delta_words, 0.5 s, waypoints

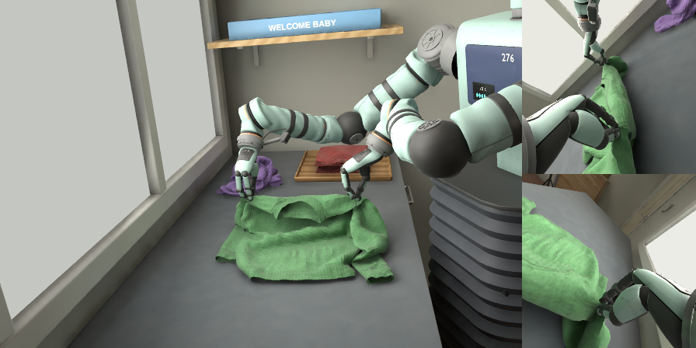R -65 411 1044, -1 100 -2, -43 -2 -90, 0, tips 14 30 104, 18 40 105, 4 36 105. L 180 410 993, -2 100 -1, 99 2 13, 0, tips 14 -34 103, 18 -44 104, 4 -34 103. Base. Camera 1290, -3 32 95, 100 9 0

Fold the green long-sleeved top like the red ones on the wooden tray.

R right 10 down 40 away 50 tipaway 0t504535479i497476485m502489493 L right 10 down 40 away 50 cw 4 tipright 1t505467479i498522487m501508494 B500500500
